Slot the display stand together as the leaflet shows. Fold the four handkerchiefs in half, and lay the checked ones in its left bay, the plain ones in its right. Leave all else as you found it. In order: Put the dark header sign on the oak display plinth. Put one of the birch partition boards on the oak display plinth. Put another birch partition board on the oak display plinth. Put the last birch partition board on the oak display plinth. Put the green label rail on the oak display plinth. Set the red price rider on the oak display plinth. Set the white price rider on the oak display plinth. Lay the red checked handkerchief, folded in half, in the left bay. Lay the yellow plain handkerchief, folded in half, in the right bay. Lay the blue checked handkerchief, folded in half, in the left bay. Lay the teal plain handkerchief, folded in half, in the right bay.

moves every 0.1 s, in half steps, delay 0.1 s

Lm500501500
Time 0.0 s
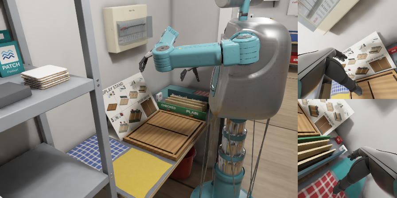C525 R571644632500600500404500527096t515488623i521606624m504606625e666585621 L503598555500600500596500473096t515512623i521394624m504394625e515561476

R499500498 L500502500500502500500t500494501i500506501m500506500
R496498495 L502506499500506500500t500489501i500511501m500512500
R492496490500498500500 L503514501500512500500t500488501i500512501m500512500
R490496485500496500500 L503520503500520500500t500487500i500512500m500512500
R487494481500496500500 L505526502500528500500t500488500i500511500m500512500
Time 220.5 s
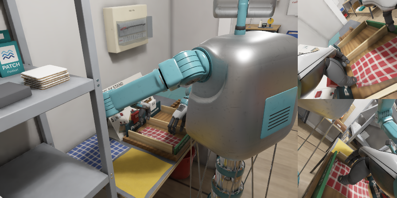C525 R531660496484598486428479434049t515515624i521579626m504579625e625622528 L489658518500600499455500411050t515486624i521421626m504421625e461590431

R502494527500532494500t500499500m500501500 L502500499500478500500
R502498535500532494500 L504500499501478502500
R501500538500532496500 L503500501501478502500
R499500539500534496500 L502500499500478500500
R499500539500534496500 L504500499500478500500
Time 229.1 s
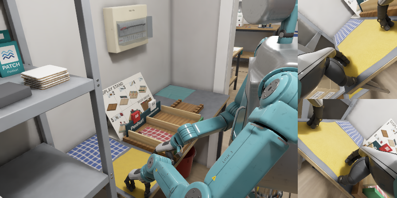C525 R511684458499600501414498551050t515514624i521579626m504579625e599630477 L483683419498600501583502444050t515486624i521421626m504421625e528613339

R501506502
hold
R500508500 Lt501499501
hold
hold
Lt501498500
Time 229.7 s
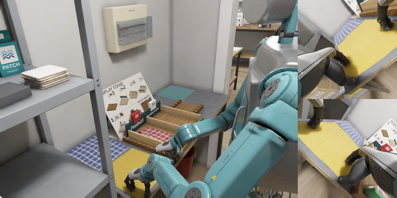C525 R511684457499600501414499551050t515514624i521579626m504579625e599630476 L483683419498600501583502444051t514486625i521421626m504421625e528613339

R501506502t500505500i500495500m500495500 L502506499t501494500i500505500m500505500
Lt501495500
Ri500494500m500495500 Lt501495500i500506500m500505500
Rt501505500i500494500m500495500 Lt501495500i500506500m500505500
Rt501505500i500494500m500495500 Li500506500m500505500
Ri500494500m500495500 Lt501494500i500506500m500505500
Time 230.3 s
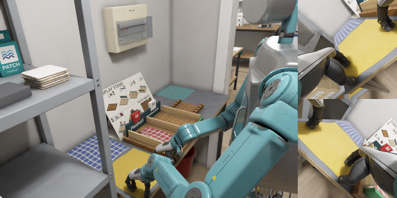C525 R511684457499600501414499551041t515516624i521572626m504572625e599630476 L484683419499600501583502444042t514485625i521428626m504428625e528613339

Rt500505500i500493500m500495500 L497504499i500506500m500505500
Rt500505500i500493500m500495500 Lt501493500i500506500m500505500
Rt500506500i500493500m500495500 Lt501493500i500506500m500505500
Rt500506500i500492499m500495500 L500506500t501492500i500507500m500505500
Rt500507500i500492499m500495500 Lt501491500i500507500m500505500
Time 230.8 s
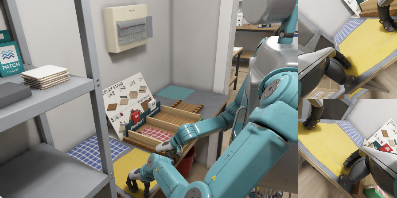C525 R510683457498600501414498551030t515519625i521563626m504565625e599630476 L483683419498600501583502444030t515482625i521437626m504436625e528613339

Rt500507500i500493500m500495500 Lt501491499i500507499m500505500
Rt501507500i500495500m500495500 Lt501490499i500507499m500505500
Rt501509500i500494500m500495500 L497506499t500490499i500506500m500505500
Rt501509499i500493499m500495500 Li500505500m500505500
R501506504t500510499i500494499m500495500 Lt500493500i500505500m500505500
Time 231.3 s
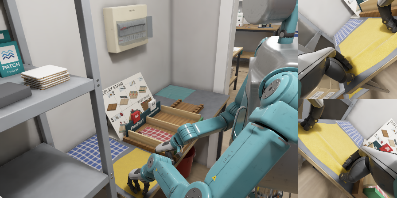C525 R511683457499600500414499551016t515524625i521553626m504557626e599630476 L484683419498600501583502444012t515473625i521447626m504443626e528613339

Rt500510499i500495499m500494500 Lt500493500i500505499m500506500
Rm500494500 Lt500492500i500504499m500506500
Rt500507499m500494499 Lt500491499m500506500
Rt500507500m500495500 Lt500490499
R499506503t500508500 Lt500490499
